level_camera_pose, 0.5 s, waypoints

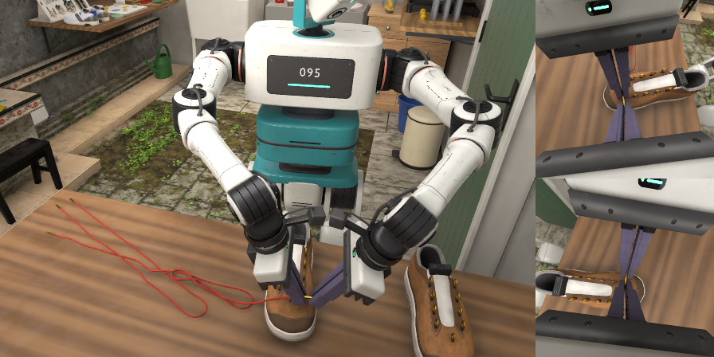R 66 614 544, 33 94 12, -12 17 -98, 5. L 102 615 540, -44 87 21, 13 -17 98, 4. Base. Camera 695, 1 54 84, 100 -1 0
R516653386533594512488517402005 L525654385456587521513483598004 B500500500

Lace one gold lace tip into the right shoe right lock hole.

R516653386532594512488517402000 L525654385456587521513483598019
